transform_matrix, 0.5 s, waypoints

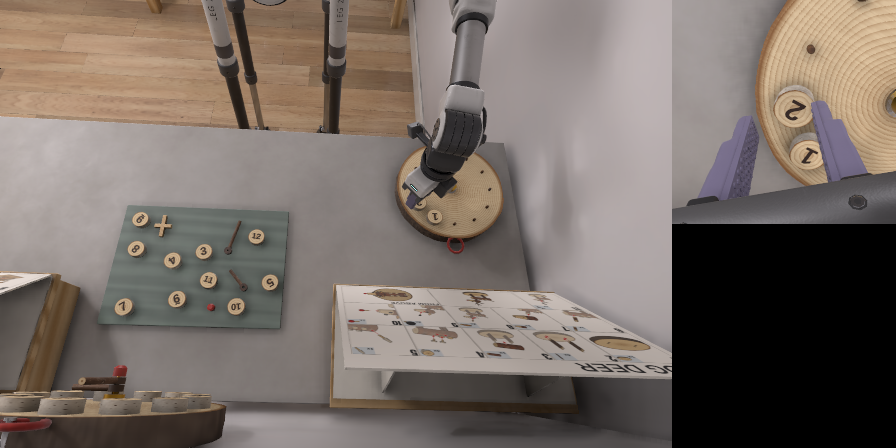R 621 305 854, 0 -1 -100, -61 80 -1, 41. Base. Camera 970 70 1558, -38 7 -92, 5 100 5
matrix: -0.795 -0.606 -0.003 0.621 -0.606 0.795 -0.011 0.305 0.009 -0.007 -1.000 0.854; gripper: 0.041
base: 0.000 0.000 0.000

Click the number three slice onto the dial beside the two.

matrix: -0.839 -0.543 -0.010 0.656 -0.543 0.839 -0.004 0.120 0.010 0.002 -1.000 0.881
